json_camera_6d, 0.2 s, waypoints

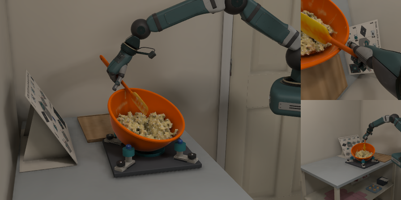R -130 -59 1542, -9 74 67, -77 38 -52, 0, tips 64 96 79, 23 47 56, 5 45 53. Base. Camera 606, 0 -96 -28
{"arm": {"position": [-0.130, -0.059, 1.542], "rotation": [0.635, 0.559, -0.534, -0.768, 0.380, -0.516], "gripper": 0.000, "thumb": [0.064, 0.096, 0.079], "index": [0.023, 0.047, 0.056], "middle": [0.005, 0.045, 0.053]}, "base": [0.000, 0.000, 0.000]}

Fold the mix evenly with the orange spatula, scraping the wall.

{"arm": {"position": [-0.131, -0.050, 1.549], "rotation": [0.639, 0.540, -0.548, -0.767, 0.395, -0.505], "gripper": 0.000, "thumb": [0.064, 0.096, 0.080], "index": [0.024, 0.047, 0.055], "middle": [0.005, 0.046, 0.052]}, "base": [0.000, 0.000, 0.000]}
